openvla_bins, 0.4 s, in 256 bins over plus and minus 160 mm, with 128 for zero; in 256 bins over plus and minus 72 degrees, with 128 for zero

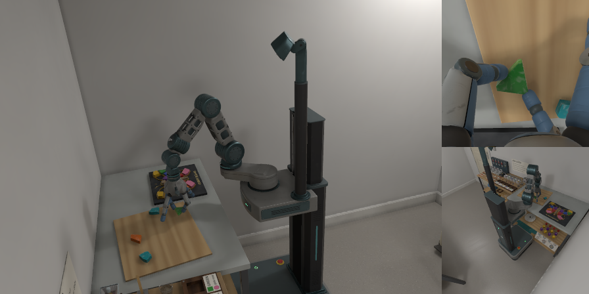R -201 290 1777, 9 91 40, -84 -15 51, 36, tips 0 -27 158, 115 0 146, 0 28 158, -114 0 146. Base. Camera 1042, -8 -91 -41

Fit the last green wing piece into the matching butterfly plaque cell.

97 99 200 129 145 136 34 128 128 128 128 128 128 128 128 128 128 128 128 128 128 128
